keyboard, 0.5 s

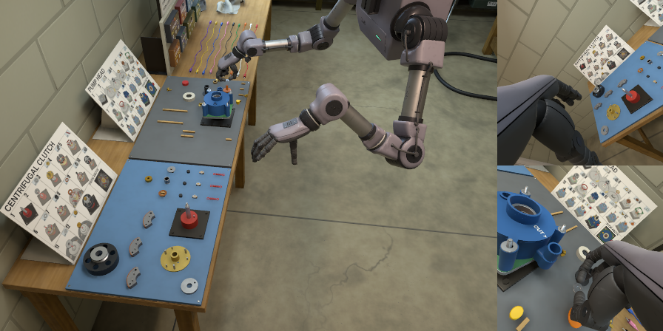R -103 1113 1703, 0 100 1, -99 0 -11, 4, tips 15 32 108, 22 59 109, 5 44 65, -12 42 58, -27 39 52. L 75 825 870, -21 94 -25, 98 21 -3, 96, tips 15 12 123, 26 -105 124, 5 -106 125, -16 -106 122, -40 -102 103. Base. Camera 1213, 0 70 71, 100 0 0

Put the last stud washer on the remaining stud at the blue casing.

R> d5 r40 s115 q4 x4
